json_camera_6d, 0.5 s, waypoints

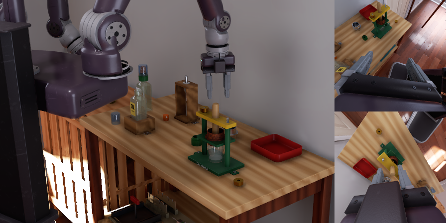R 154 -55 1686, 5 93 37, -100 7 -5, 42. L -189 -100 1753, 66 75 5, -40 40 -83, 94. Base. Camera 813, -3 -93 -36
{"right": {"position": [0.154, -0.055, 1.686], "rotation": [0.077, 0.364, -0.928, -0.996, 0.074, -0.053], "gripper": 0.042}, "left": {"position": [-0.189, -0.100, 1.753], "rotation": [0.635, -0.530, -0.562, -0.395, 0.402, -0.826], "gripper": 0.094}, "base": [0.000, 0.000, 0.000]}

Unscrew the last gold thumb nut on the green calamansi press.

{"right": {"position": [0.113, -0.055, 1.781], "rotation": [-0.432, 0.355, -0.829, -0.901, -0.125, 0.416], "gripper": 0.042}, "left": {"position": [-0.189, -0.100, 1.753], "rotation": [0.633, -0.531, -0.563, -0.395, 0.404, -0.825], "gripper": 0.094}, "base": [0.000, 0.000, 0.000]}
